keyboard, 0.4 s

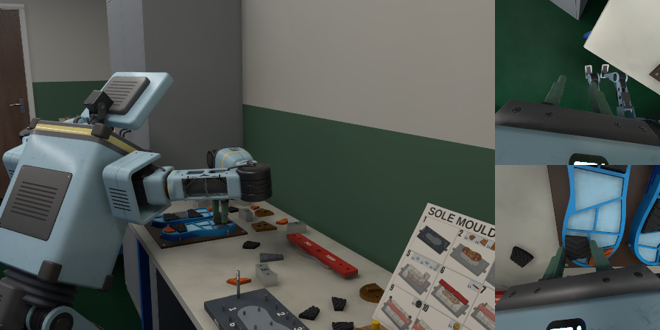R -100 530 1591, -1 100 0, -59 0 81, 45. L -577 460 1886, 1 100 0, 66 0 -75, 44. Base. Camera 584, 0 21 98, 100 1 0

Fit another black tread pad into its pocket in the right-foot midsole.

R> a1 f7 s2 x5
